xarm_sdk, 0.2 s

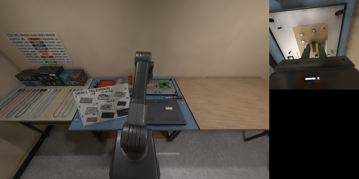R 735 -159 61, 0 -1 -100, 100 -2 0, 28. Base. Head 0 45. Camera -85 -1 757, 71 0 -71, 0 -100 0
arm.set_servo_cartesian([734.9, -159.2, 60.8, -180.0, 0.3, 88.9])
arm.set_gripper_position(213)
base.move(0.0, 0.0, 0.0)
head.move(0.1, 45.0)

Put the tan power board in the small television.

arm.set_servo_cartesian([734.8, -158.6, 53.8, -180.0, 0.3, 88.9])
arm.set_gripper_position(5)
base.move(0.1, -0.1, 0.0)
